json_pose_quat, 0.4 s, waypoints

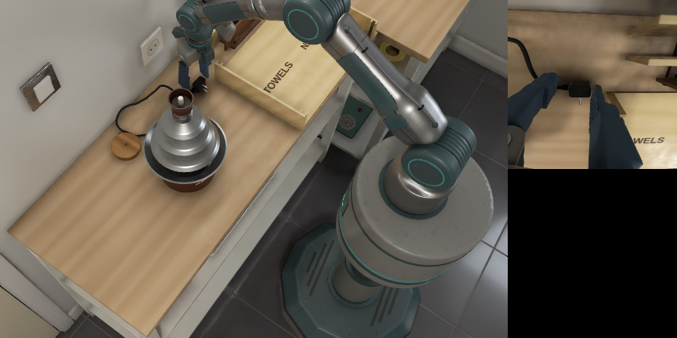R 680 -125 50, -3 -4 -100, -42 -91 5, 55. Base. Camera 209 717 1329, 15 -44 -89, -90 -42 6
{"arm": {"position": [0.680, -0.125, 0.050], "rotation": [0.023, 0.976, -0.215, -0.008], "gripper": 0.055}, "base": [0.000, 0.000, 0.000]}

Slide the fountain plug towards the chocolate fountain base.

{"arm": {"position": [0.680, -0.125, 0.038], "rotation": [0.023, 0.976, -0.215, -0.006]}, "base": [0.000, -0.001, 0.000]}
